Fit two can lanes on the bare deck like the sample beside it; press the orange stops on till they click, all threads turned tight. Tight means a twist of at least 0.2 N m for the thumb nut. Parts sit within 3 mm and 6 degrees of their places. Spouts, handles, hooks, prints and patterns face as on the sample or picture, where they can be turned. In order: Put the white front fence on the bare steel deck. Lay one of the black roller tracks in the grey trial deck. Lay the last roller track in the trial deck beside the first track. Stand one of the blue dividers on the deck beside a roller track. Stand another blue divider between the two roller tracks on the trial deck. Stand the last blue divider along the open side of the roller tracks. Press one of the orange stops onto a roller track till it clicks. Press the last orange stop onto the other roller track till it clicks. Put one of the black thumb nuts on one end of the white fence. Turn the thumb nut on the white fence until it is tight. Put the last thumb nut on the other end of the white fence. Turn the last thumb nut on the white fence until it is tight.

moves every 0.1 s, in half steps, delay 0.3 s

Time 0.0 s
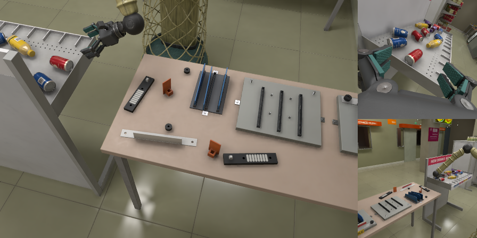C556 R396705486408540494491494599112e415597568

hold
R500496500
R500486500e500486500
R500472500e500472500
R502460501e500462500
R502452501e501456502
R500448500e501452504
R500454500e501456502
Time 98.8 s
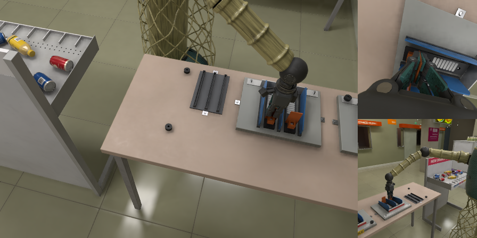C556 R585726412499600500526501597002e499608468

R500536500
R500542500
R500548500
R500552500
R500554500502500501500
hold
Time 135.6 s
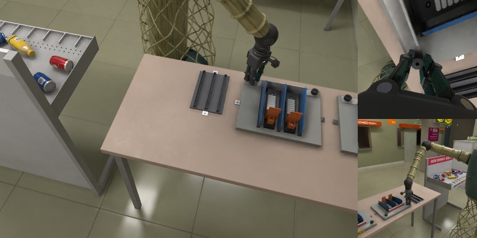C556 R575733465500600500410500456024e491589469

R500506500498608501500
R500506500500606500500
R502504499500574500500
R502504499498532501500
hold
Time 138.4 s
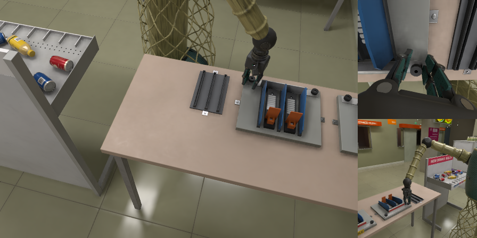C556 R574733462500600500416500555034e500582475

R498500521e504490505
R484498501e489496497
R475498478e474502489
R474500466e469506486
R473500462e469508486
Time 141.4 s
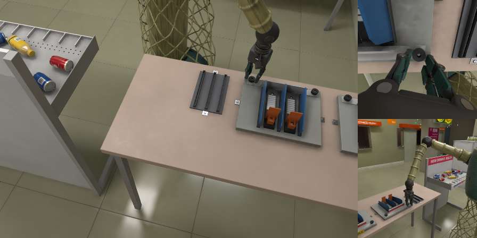C556 R576734468500600500416500555034e503580476

R501500481e495510495
R516500499e511508501
R525500522e526498509
R527500536e533494514
R528500540e533492515
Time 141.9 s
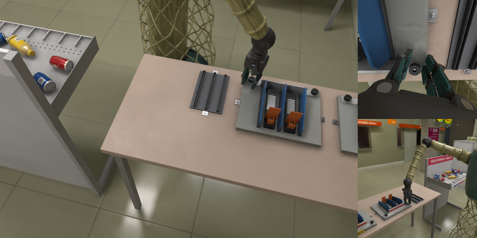C556 R573734461500600500416500555034e499582474

R521500529e524496512
R512500513e512500505
Re502500501
hold
hold
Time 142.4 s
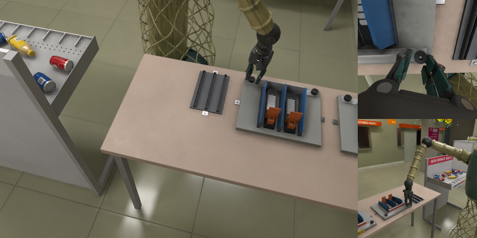C556 R578734468499600500416500555034e505581477

R499498502
R490498509
R481500499
R475500478
R473500464e468508484
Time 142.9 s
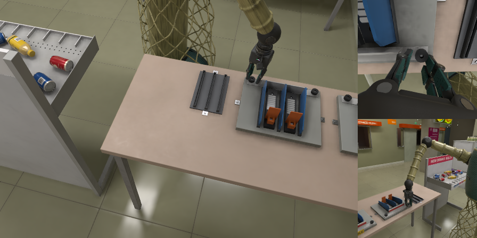C556 R578734469500600500416500555034e505580477

R473500462e467508485
R485500469e478512488
R503498480e495510495
R516498499e513506502
R523500523e526498509
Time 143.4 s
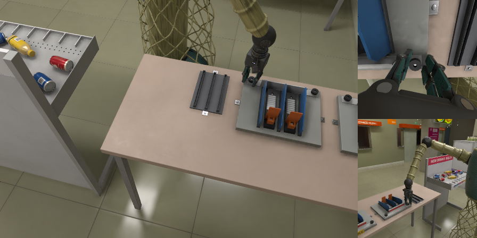C556 R572734462500600500416500555034e498582474

R527500536e533494514
R530500541e533494515
R518500534e522494510
R498500521e508492506
R484500501e491494498
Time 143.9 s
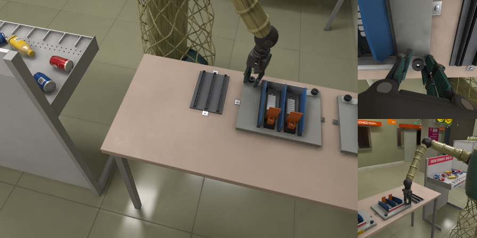C556 R576734466500600500416500555034e504581476

R475500478e476502490
R471500465e469506486
R473498462e467508485
R485498469e478508490
R501498481e495510495
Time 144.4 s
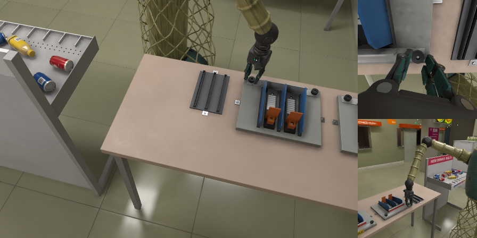C556 R575734466500600500416500555034e501581475

R516498499e511506501
R525500522e526498509
R527500536e533494514
R530500539e533494515
R518500532e522494510
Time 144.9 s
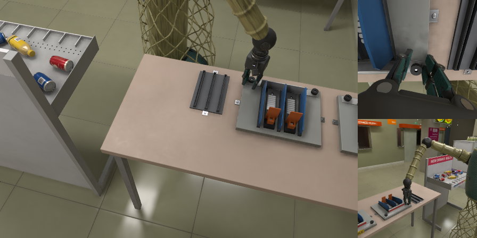C556 R574734462500600500416500555034e500582474

R498500523e508492506
R484500501e489496497
R475500478e476502490
R471500465e469506486
R470500461e469506486
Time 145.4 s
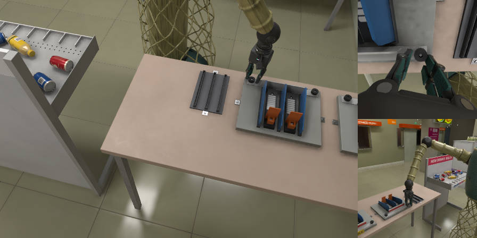C556 R577734469500600500416500555034e504580477

R482500468e478508490
R499500475499500502500e495510495
R516500498
R523500523
R519498530
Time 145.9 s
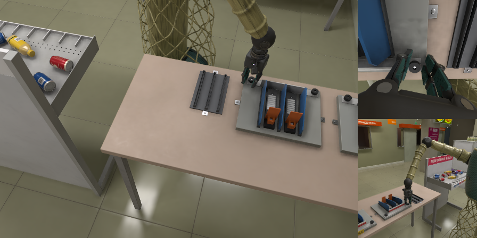C556 R572734461500600500416500555034e498582474

R508498521
R498500509
hold
hold
hold
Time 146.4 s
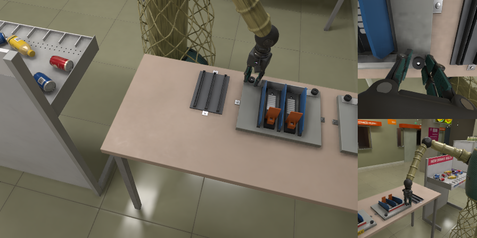C556 R575734465499600500416500554034e502581475

R501498502500508500481
R500498500500548500500
R500500500500590500500e536476523
R501500502500610500500
R500500500498610501500
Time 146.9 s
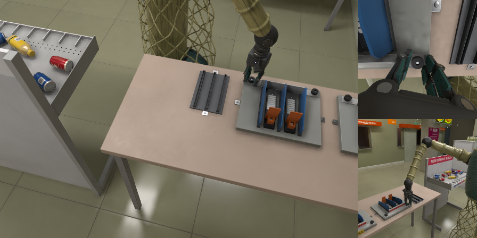C556 R575734465500600500420500560025e504580477

R500500500498582501500
R500500500500470500500
hold
hold
hold
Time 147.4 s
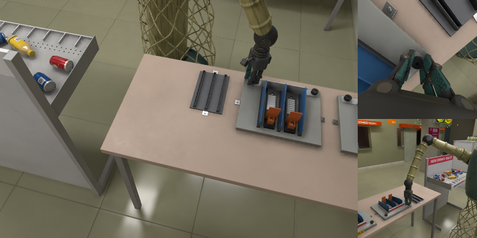C556 R575734465500600500484500599024e511575482

hold
R500500500500504500500
R500500500500514500500
R500500500500516500500
hold
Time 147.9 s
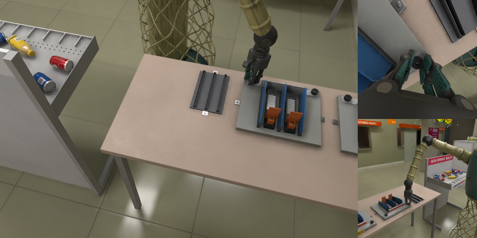C556 R575734465500600500465500594023e510576481

hold
R500498500500504500517
hold
hold
hold
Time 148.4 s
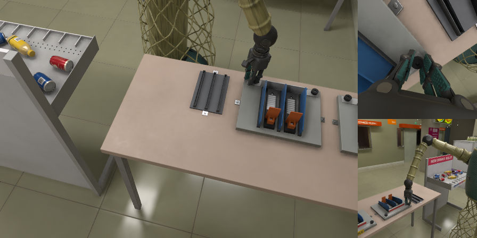C556 R575734465501600500471500596023e511575481

hold
hold
hold
R501470502
R501440502
R499410502e459442510
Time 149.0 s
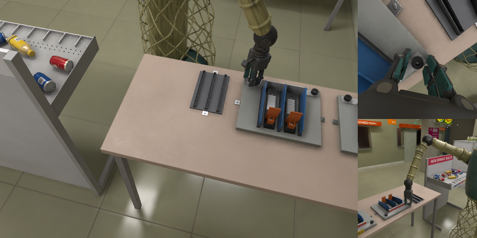C556 R575734465501600500472500596040e511575482

R496394509500500500540
R487390527500500500540
R476398548501500502540
R468422571502500501540
R465448581502500501540e475434536
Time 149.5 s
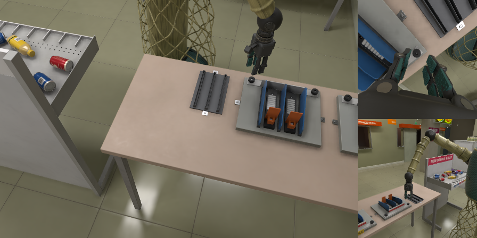C556 R574710467501600500472501596040e501557486

R468470569501500502540e486452531
R476482548501500502540e492468523
R489494526502500501540e494486510
R496498509502500499528e498496501
Re497502497
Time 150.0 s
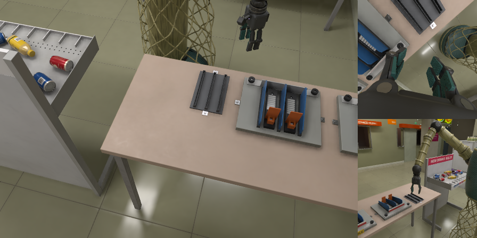C556 R565696485500600500472500596087e496541496

hold
hold
hold
hold
hold
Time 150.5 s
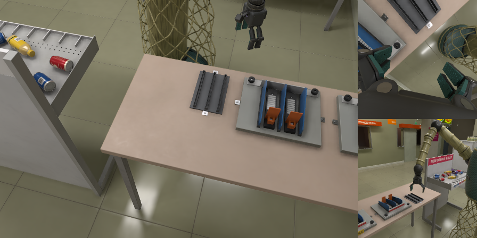C556 R565696486501600501472500596112e495540496

hold
hold
hold
hold
hold
